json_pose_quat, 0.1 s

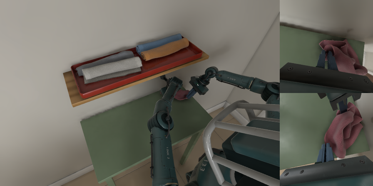R 533 -263 31, 10 47 -88, 99 0 11, 2. L 616 -144 26, 41 -10 -91, -6 -100 8, 9. Base. Camera 53 316 836, 60 -29 -75, -44 -90 -1
{"right": {"position": [0.533, -0.263, 0.031], "rotation": [0.134, -0.674, -0.695, -0.210], "gripper": 0.002}, "left": {"position": [0.616, -0.144, 0.026], "rotation": [0.044, 0.976, -0.021, 0.213], "gripper": 0.009}, "base": [0.000, 0.000, 0.000]}

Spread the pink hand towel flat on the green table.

{"right": {"position": [0.533, -0.263, 0.030], "gripper": 0.003}, "left": {"position": [0.615, -0.146, 0.025], "rotation": [0.045, 0.977, -0.020, 0.209], "gripper": 0.006}}
